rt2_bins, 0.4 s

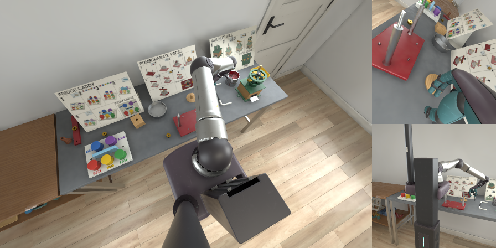R 529 -280 104, 0 0 -100, 17 99 0, 26, tips 15 26 125, 24 68 125, 6 68 125, -10 40 66, -22 40 60. Base. Camera -1 126 904, 39 -17 -90, -40 -92 0

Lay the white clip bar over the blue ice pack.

0 128 128 128 128 128 128 184 128 128 128 128 128 128 128 128 128 128 128 128 128 128 128 123 64 128
